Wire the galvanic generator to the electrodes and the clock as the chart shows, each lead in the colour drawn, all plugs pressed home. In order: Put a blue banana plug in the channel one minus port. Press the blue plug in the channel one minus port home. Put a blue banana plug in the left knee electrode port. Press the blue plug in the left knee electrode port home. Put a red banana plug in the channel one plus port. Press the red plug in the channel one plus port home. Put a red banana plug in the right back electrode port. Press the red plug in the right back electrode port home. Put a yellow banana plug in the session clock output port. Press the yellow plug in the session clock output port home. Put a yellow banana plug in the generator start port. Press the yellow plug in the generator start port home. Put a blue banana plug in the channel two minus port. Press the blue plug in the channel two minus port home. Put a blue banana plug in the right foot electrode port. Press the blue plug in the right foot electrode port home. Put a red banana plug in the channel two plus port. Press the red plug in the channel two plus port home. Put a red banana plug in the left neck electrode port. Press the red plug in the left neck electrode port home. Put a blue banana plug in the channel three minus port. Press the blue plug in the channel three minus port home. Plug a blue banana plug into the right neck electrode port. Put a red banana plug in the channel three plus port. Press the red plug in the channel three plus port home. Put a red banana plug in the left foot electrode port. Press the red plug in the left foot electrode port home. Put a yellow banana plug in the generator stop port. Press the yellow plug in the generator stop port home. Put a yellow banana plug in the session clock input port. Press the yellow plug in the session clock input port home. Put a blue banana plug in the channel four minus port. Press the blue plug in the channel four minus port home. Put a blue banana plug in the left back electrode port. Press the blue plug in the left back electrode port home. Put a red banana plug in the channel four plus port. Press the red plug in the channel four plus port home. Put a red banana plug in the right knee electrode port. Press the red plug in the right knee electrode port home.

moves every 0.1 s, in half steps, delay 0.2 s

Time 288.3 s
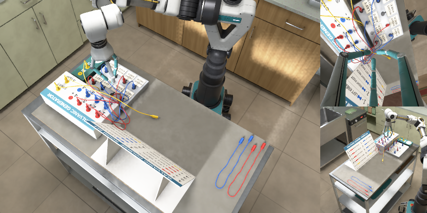C556 R454730437507600501599493493023t500483700i515509700m484509699e444686521

R624504453507516494500
R622508452507514494500
R618524452509514493500
R609546457509514493500e528488436
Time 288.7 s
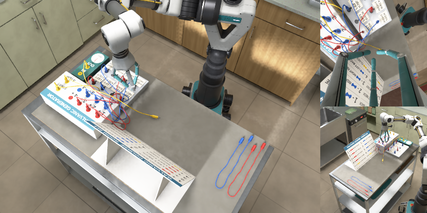C556 R473731429510599505598490484023t500483700i515509700m484509699e447680513

R587576466509516495500
R563600478507516494500
R535618488507516494500
R515626495509514495500e490546481
